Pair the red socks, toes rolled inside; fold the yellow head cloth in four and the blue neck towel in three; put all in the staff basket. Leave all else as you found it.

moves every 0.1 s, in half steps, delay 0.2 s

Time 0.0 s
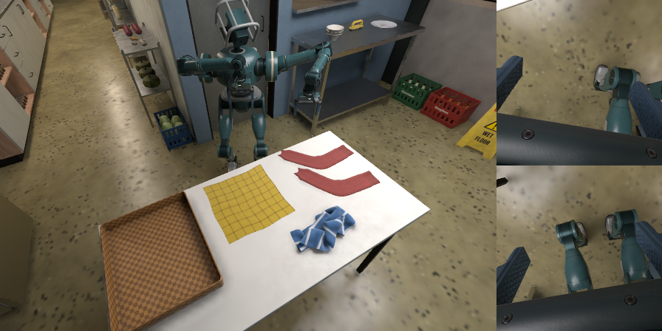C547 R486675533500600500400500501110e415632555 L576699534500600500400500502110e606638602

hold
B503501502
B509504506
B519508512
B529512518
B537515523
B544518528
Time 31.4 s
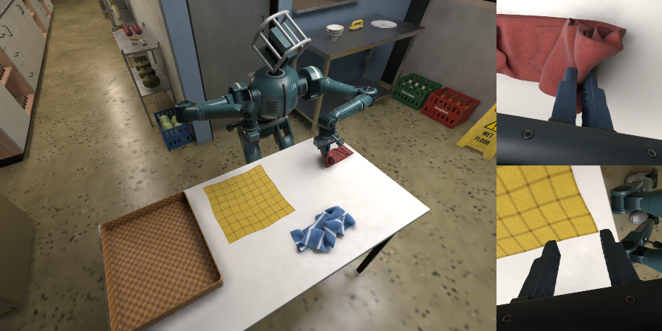C547 R497688453500600501463499593043e426647471 L593712468517598507408518465007e642658510

L542498521488480523500
L546510525486484525500e558518589
L547524528485488526500e554522598
L544532528486494525500
L536538522490500517500
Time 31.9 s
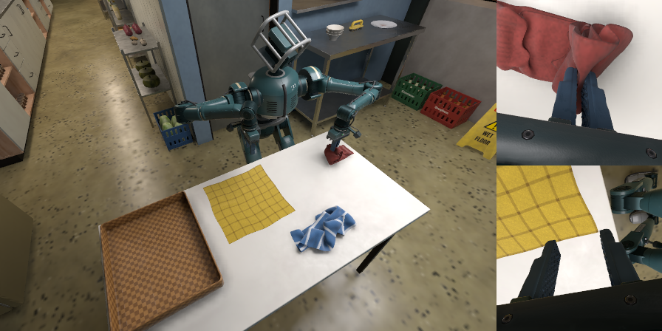C547 R497688453500600501463499593043e426647471 L604712474495600497415494448007e656662528

L523536512493506510529
L512522507
hold
L502500501
L503500500
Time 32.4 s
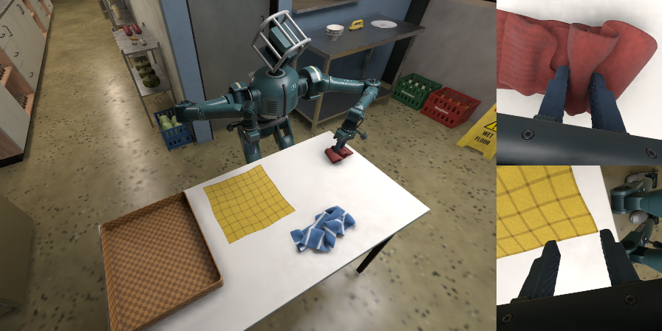C547 R497688453500600501463499593043e426647471 L611719479483598490416480450027e663667546

L503500500
L502494501501500498500
L502468501507500490500
L499442502513500480500
L494450498517500470500
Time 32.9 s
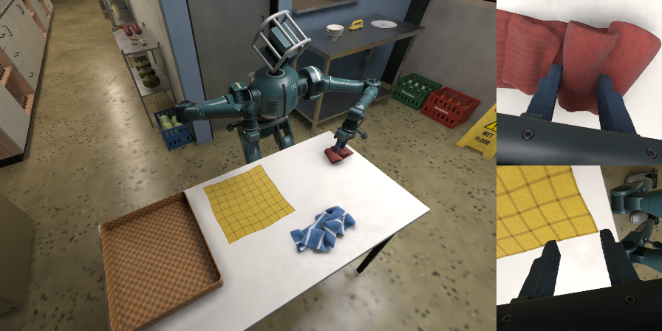C547 R497688453500600501463499593043e426647471 L611718479484598491416482449036e663667546

L488472493520500467509
L472494484520500467500
L455506473519500469514e437476397
L452514471518500473500e433466409
L458516476513500480500e436462429
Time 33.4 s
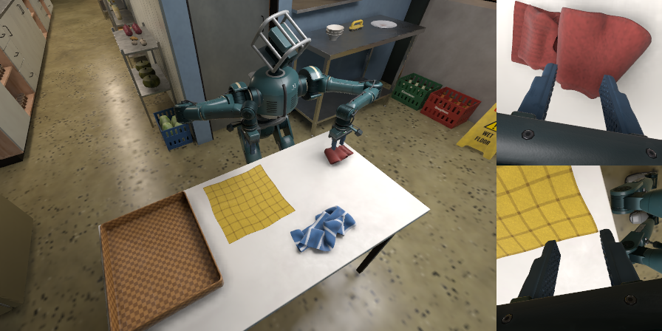C547 R497688453499600501463499593043e426647471 L607710476513599508415515449049e655660527

L475510486506500489500e462476464
Le489490492
hold
hold
L502526501500502500500
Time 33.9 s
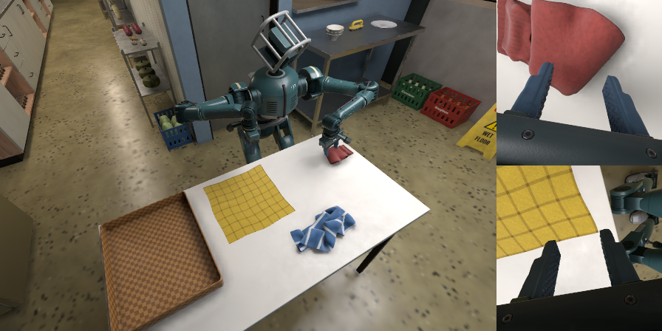C547 R497688453499600501463499593043e426648471 L600712472525595516418530451052e643653512

L504548501
L506550502499502502500
L503538502497502500500
L502522501498502499500
hold
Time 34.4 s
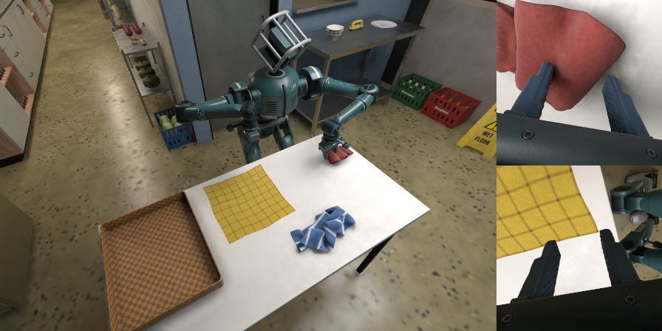C547 R497688453500600501463499593043e426647471 L601721472525596515417529452052e644657512

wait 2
L500502500
hold
L500502500
L500502500
L502504501500500500482
L508506503
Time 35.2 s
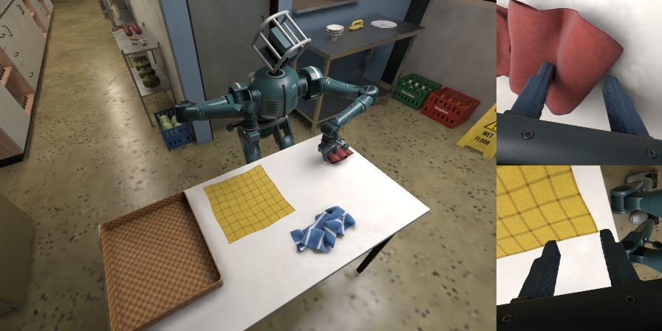C547 R497688453500600501463499593043e426648471 L601723472525596515417529452052e644658512

L511506506500500500470
L512506507
L512508507500500500490
L512508507500500500490
L511508506502500501490
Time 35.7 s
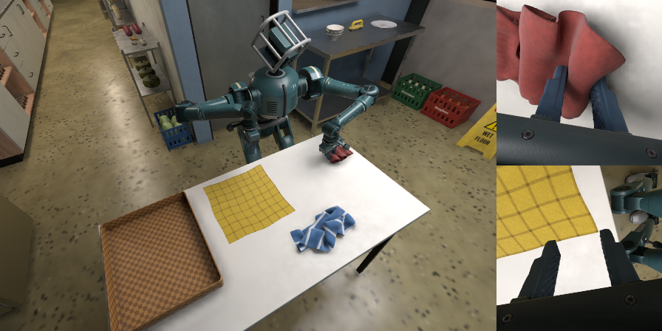C547 R497688453500600501463499593043e426647471 L603724473526596515417530452022e645659513

L506506505500500503491
L503508502499500502493
L503508502500500500494
L502508501500500500494
L502508501502500501494
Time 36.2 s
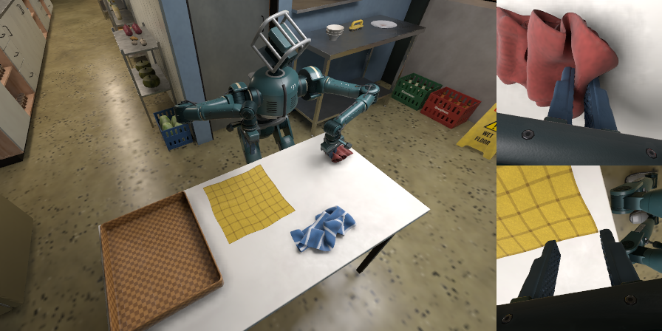C547 R497688453500600501463499593043e426648471 L604723474525596514417529452012e647659515

L500508503502500501495
hold
hold
L477504488
L453500472
L439498461
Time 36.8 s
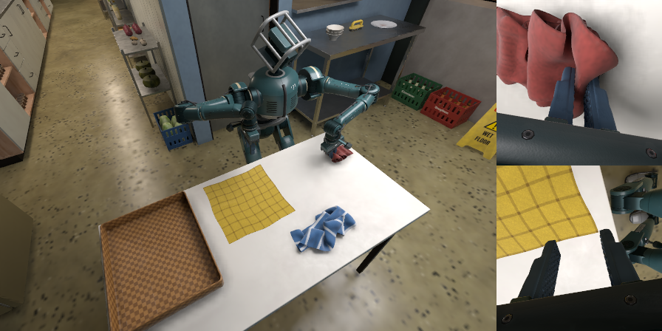C547 R497688453500600501463499593043e426648471 L604723474525596514417529452011e647659515

L436496459
L433494459
L435490461e440494457
L450480470498496503500e456486472
L473466482495494506500
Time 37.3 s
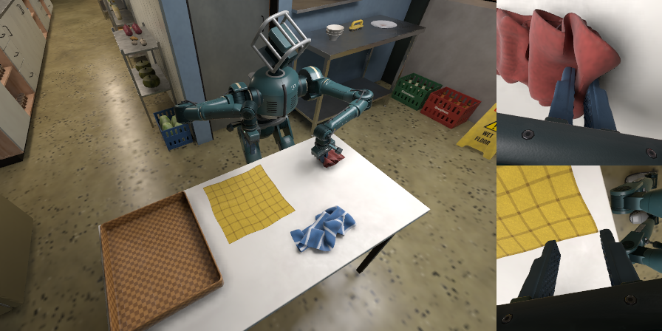C547 R497688453499600501463499593043e426647471 L589722465525596515417529452011e634659503

L505458504493494512500
L534456521490494517500
L550462530486494522500
L556474535486496525500
L559492535485500526500
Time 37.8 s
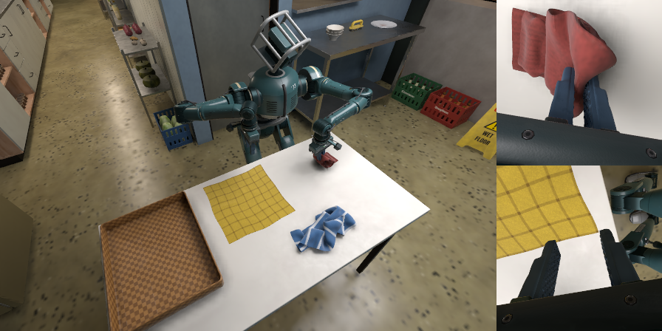C547 R497688453500600501463499593043e426647471 L586713463516598510417519447011e635655504

L559510535484502525500
L556524535484502525500
L551534531486502522500
L540538523491502516500
L526536515494502511525
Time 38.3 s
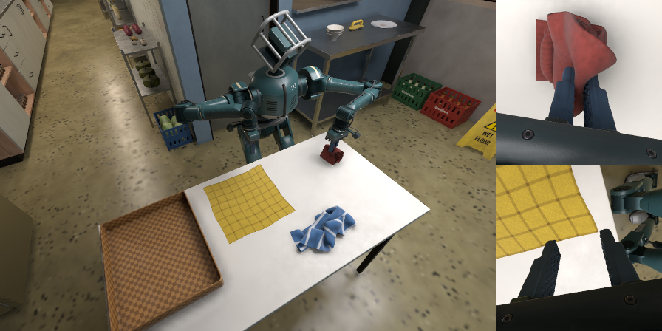C547 R497688453500600501463499593043e426647471 L601712472492600495416490446010e657661530

L514524508e508508526
Le502498507
L502502501
L502502501
L503500502
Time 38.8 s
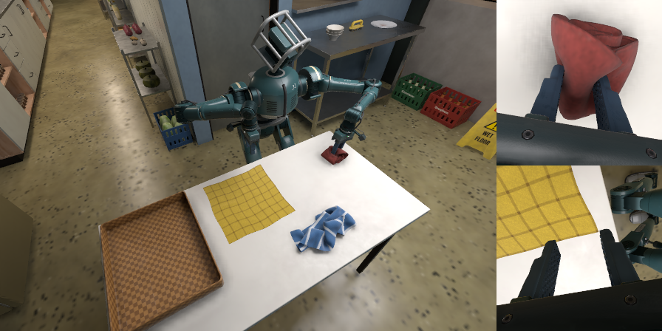C547 R497688453500600501463499593043e426647471 L607719476483598490417480448035e662665542

L502494501501500498500
L500470500508500486500
L498444499515500476500
L490426493514506478500
L483424490509516484504
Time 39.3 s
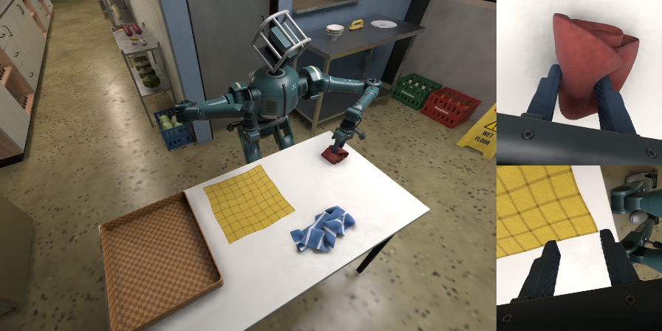C547 R497688453499600501463499593043e426647471 L608716477487599493416485447035e661664540

L473442482504526491500e474460458
L466464475502534497500e473476457
L463480472500538500500e475488461
L463488472500538500504
L463492472500536500500
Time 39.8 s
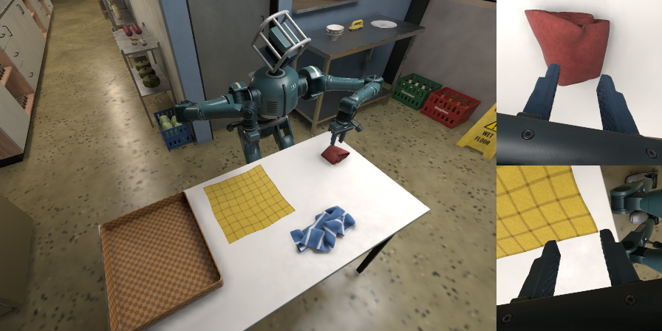C547 R497688453499600501463499593043e426647471 L603700472500600501407500463039e654654527

L465496473499534502500
L479500484499522502500
hold
hold
hold
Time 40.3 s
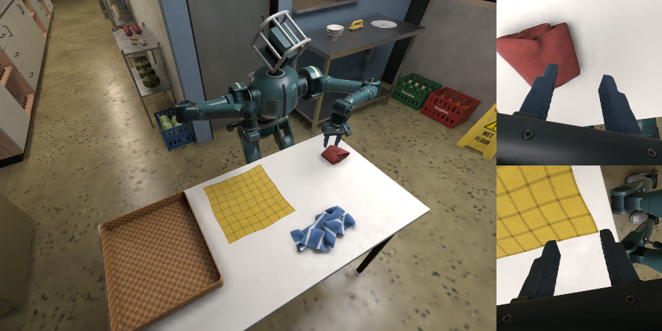C547 R497688453500600501463499593043e426647471 L594698466500600501400500494043e648653518

L500500500
B500499500
B501496501
B502493501
B502491501
B502489502
B503486502
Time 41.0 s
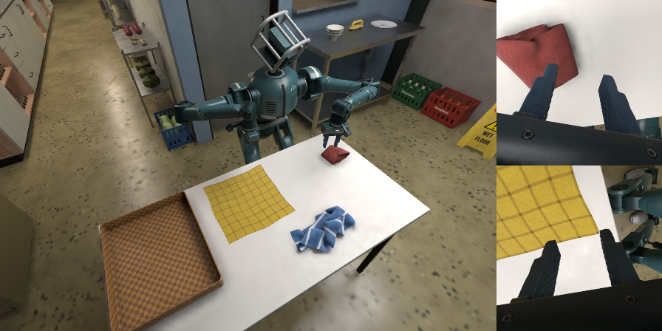C547 R496688452500600501463499593043e425647470 L593698465500600500400500494043e646653517

B504483503
B505481503
B505479503
B505476503
B506474504
